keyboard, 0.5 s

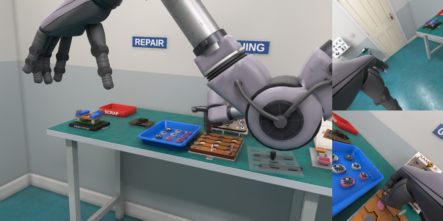R 193 377 1150, 5 97 25, 5 -25 97, 14, tips 15 32 125, 22 61 126, 5 61 125, -11 40 66, -27 38 59. L -145 73 475, 0 100 0, 91 0 -41, 96, tips 15 12 123, 26 -105 124, 5 -106 125, -16 -106 122, -40 -102 103. Base. Camera 421, 1 25 97, 100 -4 0

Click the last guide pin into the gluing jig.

R> x1 index 0 1 -1
